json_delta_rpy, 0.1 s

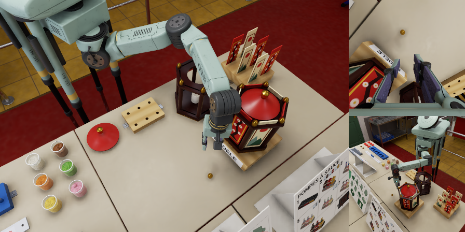R 810 -23 140, -1 0 -100, -85 -53 1, 34. Base. Camera 929 -416 902, -32 44 -84, 79 61 2

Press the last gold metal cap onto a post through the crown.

{"arm": {"position": {"x": 10.8, "y": -11.5, "z": -12.2}, "rotation": {"roll": 0.2, "pitch": 0.0, "yaw": 3.9}}}
